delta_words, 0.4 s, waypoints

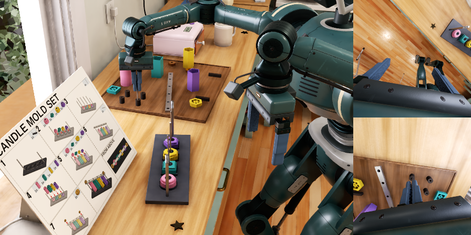R -132 706 1380, 0 100 0, -100 0 -8, 4. L 175 502 747, 0 100 0, -25 0 97, 110. Base. Camera 786, 0 51 86, 100 0 0

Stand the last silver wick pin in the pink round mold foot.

R up 21 near 1 close 3
